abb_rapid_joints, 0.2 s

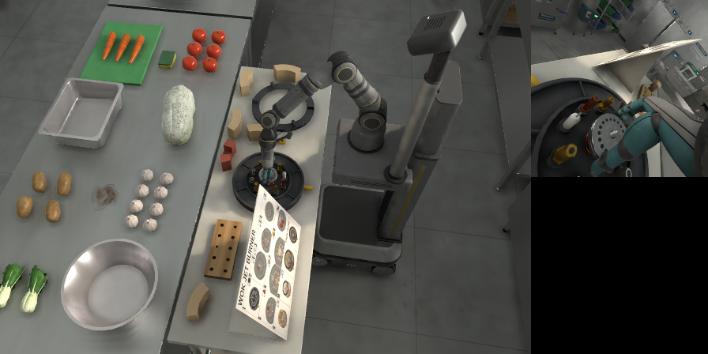R joints 1 26 23 107 38 42 -98, 421 237 81, 0 0 -100, 1 100 0, 79, tips 13 -8 104, 18 84 106, 3 84 105. Torso joints 502. Base. Camera 252 1232 1560, 10 -55 -83, -99 -16 -1
MoveAbsJ [0.7,26.1,23.2,106.7,38.5,42.2,-97.9], vmax, fine, tool0;
g_MoveTo 79.1;
Set_thumb [13.0,-7.7,104.1];
Set_index [17.8,84.4,105.6];
Set_middle [3.3,83.7,105.1];
Set_torso [501.8];
Set_base [0.0,0.0,0.0];

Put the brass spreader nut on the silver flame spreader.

MoveAbsJ [4.1,20.0,22.7,107.8,38.3,48.7,-98.0], vmax, fine, tool0;
g_MoveTo 80.6;
Set_thumb [13.0,-8.2,104.5];
Set_index [17.8,86.3,105.7];
Set_middle [3.3,86.4,105.0];
